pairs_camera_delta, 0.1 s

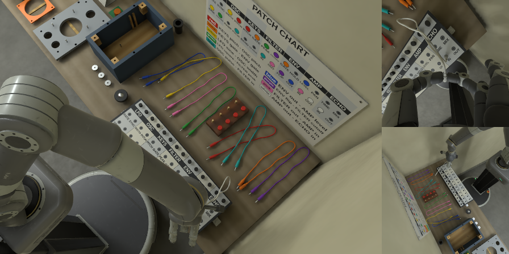R -9 260 1018, 1 33 94, -17 93 -32, 4, tips 0 -16 157, 30 99 174, 0 12 159, -30 98 175. Base. Camera 1184, -2 -32 -95

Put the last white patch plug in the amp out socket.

position x=+0 y=-1 z=+0 rotation rx=+0.0 ry=-0.1 rz=+0.0 grip=-4 thumb thumb_x=+0 thumb_y=+9 thumb_z=-5 index index_x=+0 index_y=-3 index_z=+1 middle middle_x=+0 middle_y=-17 middle_z=-10 ring ring_x=+0 ring_y=-1 ring_z=+0 | base forward=+0 left=+0 turn_left=+0.0
